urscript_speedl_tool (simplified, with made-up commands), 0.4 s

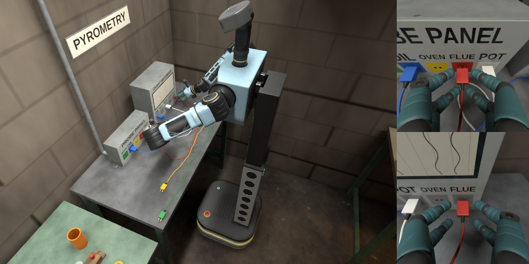R -143 1059 1439, -74 59 31, 39 1 92, 38, tips 19 -27 131, 19 27 131, -19 27 131, -19 -27 131. L -306 1061 1057, -73 60 33, 41 0 91, 27, tips 19 21 131, 19 -22 131, -19 -12 131, -19 12 131. Base. Camera 1988, -1 70 71, 100 1 0

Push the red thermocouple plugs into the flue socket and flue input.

right: speedl(in_tool([0.000, 0.000, 0.000, 0.00, 0.00, 0.00]), a=5)
right: rq_move(174)
right: set_thumb([0.000, 0.009, 0.000])
right: set_index([0.000, -0.009, 0.000])
right: set_middle([0.000, -0.010, 0.000])
right: set_ring([0.000, 0.011, 0.000])
left: speedl(in_tool([0.001, -0.001, 0.000, 0.00, 0.00, 0.00]), a=5)
left: rq_move(195)
left: set_thumb([0.000, 0.000, 0.000])
left: set_index([0.000, 0.000, 0.000])
left: set_middle([0.000, 0.041, -0.019])
left: set_ring([0.000, -0.033, -0.016])
set_base([0.000, 0.000, 0.000])
